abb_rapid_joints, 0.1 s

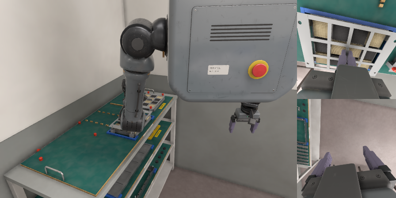R joints 74 51 -120 131 -57 -46 161, 283 -220 101, 20 0 -98, 1 -100 0, 94. L joints 8 8 2 91 41 -102 26, 455 362 73, 0 0 -100, 94 -34 0, 7. Torso joints 536. Base. Camera -570 177 656, 91 7 -41, 6 -100 -3
T_ROB_R: MoveAbsJ [73.7,50.7,-119.9,130.7,-57.2,-45.6,160.5], vmax, fine, tool0;
T_ROB_R: g_MoveTo 94.0;
T_ROB_L: MoveAbsJ [7.6,8.4,1.8,91.3,41.1,-102.2,26.4], vmax, fine, tool0;
T_ROB_L: g_MoveTo 7.1;
Set_torso [536.1];
Set_base [0.0,0.0,0.0];

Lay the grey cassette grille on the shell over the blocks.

T_ROB_L: MoveAbsJ [7.7,8.2,2.0,90.8,41.0,-101.7,26.2], vmax, fine, tool0;
T_ROB_L: g_MoveTo 0.3;
Set_base [0.1,0.0,0.0];
